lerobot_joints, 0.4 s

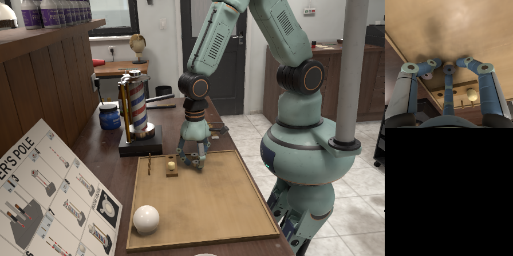R joints -21 24 123 -3 28 -20, 374 146 25, 0 1 -100, 72 69 0, 35, tips 0 -26 146, 22 13 146, -22 12 146. Torso joints 314. Base. Camera 454 982 494, -8 -92 -39, -99 10 -3
{"j1.pos": -20.7, "j2.pos": 24.2, "j3.pos": 123.0, "j4.pos": -3.0, "j5.pos": 28.2, "j6.pos": -20.3, "grip.pos": 25, "thumb_x.pos": 0.0, "thumb_y.pos": -25.8, "thumb_z.pos": 146.3, "index_x.pos": 22.2, "index_y.pos": 12.7, "index_z.pos": 146.3, "middle_x.pos": -22.2, "middle_y.pos": 12.4, "middle_z.pos": 146.1, "t1.pos": 314.0, "forward.pos": 0.0, "left.pos": 0.0, "turn_left.pos": 0.0}

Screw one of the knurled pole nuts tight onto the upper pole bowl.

{"j1.pos": -20.7, "j2.pos": 24.2, "j3.pos": 123.1, "j4.pos": -3.0, "j5.pos": 28.2, "j6.pos": -20.2, "grip.pos": 19, "thumb_x.pos": 0.0, "thumb_y.pos": -21.8, "thumb_z.pos": 146.3, "index_x.pos": 18.2, "index_y.pos": 10.7, "index_z.pos": 146.3, "middle_x.pos": -18.2, "middle_y.pos": 10.4, "middle_z.pos": 146.1, "t1.pos": 314.0, "forward.pos": -0.1, "left.pos": 0.1, "turn_left.pos": 0.0}
